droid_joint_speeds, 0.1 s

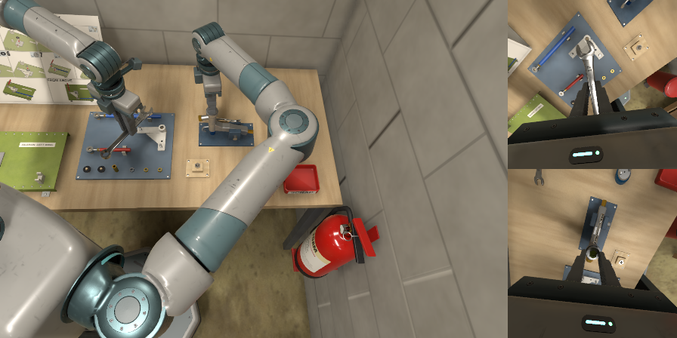R joints 96 16 -96 83 -84 87 119, 656 -27 166, 0 0 -100, -79 -61 0, 30. L joints 101 36 -96 130 97 -85 -88, 448 128 182, 0 0 -100, -3 -100 0, 17. Torso joints 728. Base. Camera 104 -372 993, 45 13 -88, 46 -88 10

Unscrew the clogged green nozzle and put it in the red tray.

[0.00, -0.01, 0.00, -0.01, 0.00, 0.00, -0.01, 0.96, 0.00, 0.00, 0.00, -0.01, 0.00, 0.00, -0.01, 1.00, 0.000, 0.000, 0.000, 0.00]
